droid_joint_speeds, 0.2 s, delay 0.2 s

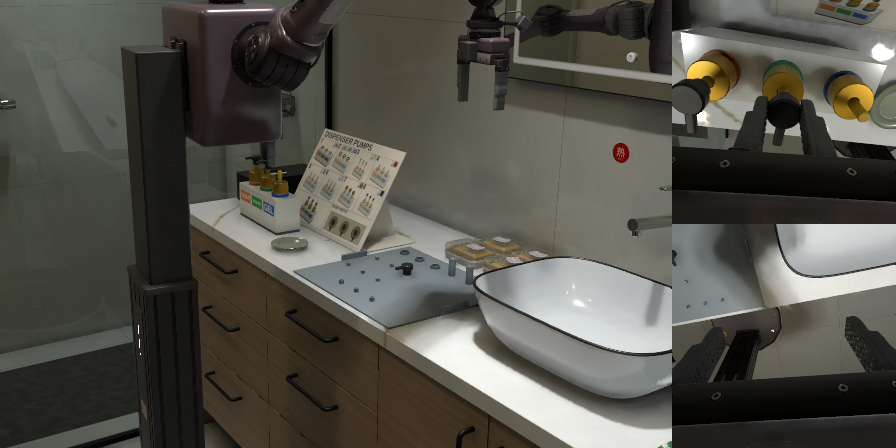R joints -22 139 31 102 -77 43 130, 459 -321 498, 0 0 -100, 0 -100 0, 110. L joints 74 85 -94 72 -69 5 -94, 372 612 193, 1 1 -100, 14 -99 -1, 28. Torso joints 885. Base. Camera -519 -1685 746, 42 86 -29, 90 -44 0

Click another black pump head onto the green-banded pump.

[0.01, -0.01, 0.00, 0.01, 0.00, 0.00, 0.00, 0.00, 0.03, 0.06, 0.04, 0.06, -0.05, -0.02, 0.06, 0.83, 0.000, 0.000, 0.000, 0.00]
